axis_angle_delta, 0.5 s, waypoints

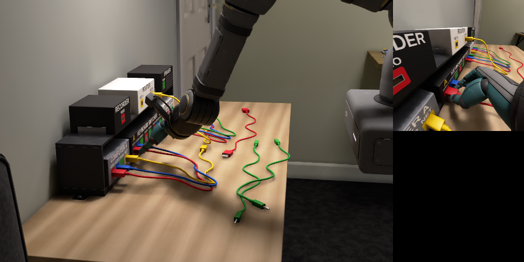R 599 -93 801, 72 0 -69, -1 -100 -1, 6, tips 11 27 103, 13 53 106, 6 38 52. Base. Camera 283 1009 1165, 17 -95 -28, -98 -17 -1

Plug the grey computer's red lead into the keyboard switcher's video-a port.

position: 0.3 0.1 -0.1; rotation: 0.24 -0.35 0.91 0.4; gripper: 1.1; thumb: 0.0 -0.3 0.0; index: 0.0 0.3 0.0; middle: 0.0 0.0 0.1
base: 0.0 0.0 0.0
